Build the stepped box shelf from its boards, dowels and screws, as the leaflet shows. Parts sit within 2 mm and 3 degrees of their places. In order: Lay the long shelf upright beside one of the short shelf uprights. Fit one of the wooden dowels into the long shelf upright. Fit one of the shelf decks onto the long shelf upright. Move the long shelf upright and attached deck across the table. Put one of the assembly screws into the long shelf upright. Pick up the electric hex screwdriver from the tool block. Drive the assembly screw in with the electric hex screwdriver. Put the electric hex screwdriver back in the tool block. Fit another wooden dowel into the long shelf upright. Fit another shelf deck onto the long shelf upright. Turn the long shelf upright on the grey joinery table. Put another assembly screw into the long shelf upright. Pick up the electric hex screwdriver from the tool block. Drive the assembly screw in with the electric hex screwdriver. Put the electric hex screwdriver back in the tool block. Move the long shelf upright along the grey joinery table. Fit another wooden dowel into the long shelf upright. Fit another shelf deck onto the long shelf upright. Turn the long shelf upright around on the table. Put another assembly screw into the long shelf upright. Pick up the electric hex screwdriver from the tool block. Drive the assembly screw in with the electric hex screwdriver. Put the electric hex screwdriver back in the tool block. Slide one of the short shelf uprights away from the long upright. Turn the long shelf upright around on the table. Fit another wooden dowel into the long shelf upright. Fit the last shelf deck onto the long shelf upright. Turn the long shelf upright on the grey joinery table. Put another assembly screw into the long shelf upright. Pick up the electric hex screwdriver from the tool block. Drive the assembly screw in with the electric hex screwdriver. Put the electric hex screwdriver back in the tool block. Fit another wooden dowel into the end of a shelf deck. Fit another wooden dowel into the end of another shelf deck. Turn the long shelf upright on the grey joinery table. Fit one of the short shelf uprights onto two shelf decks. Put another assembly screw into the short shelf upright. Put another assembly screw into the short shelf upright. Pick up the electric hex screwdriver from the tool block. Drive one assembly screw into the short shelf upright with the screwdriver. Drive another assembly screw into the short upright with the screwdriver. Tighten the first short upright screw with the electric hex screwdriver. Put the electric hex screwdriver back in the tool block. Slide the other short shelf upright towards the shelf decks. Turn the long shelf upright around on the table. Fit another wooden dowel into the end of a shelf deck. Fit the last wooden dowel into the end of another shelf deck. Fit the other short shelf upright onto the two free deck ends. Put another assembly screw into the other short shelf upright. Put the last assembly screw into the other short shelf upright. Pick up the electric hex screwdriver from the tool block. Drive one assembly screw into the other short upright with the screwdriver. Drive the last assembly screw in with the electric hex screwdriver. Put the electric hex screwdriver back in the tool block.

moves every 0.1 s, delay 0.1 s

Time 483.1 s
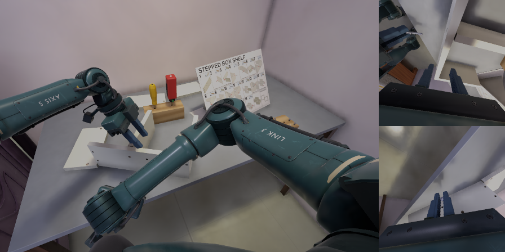C541 R454628316487582555405474516008e521560324 L463601346541591495514499599040e409544281 E478542

R500497516510502500500
hold
hold
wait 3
R501501500
hold
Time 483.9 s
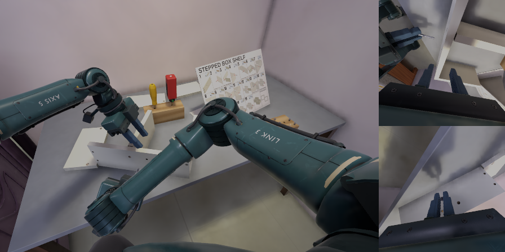C541 R454627327491568573405472515008e518559323 L463601346541591495514499599040e409544281 E478542

R500501499
hold
R500500500
hold
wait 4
L501510500
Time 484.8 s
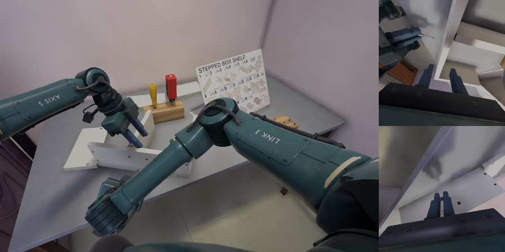C541 R454627327491568572405472515008e518559323 L463601346541591495514499599040e409544281 E478542

L501521501499501500500
L502529501
L502531501499501500500
L500532500
L500531500
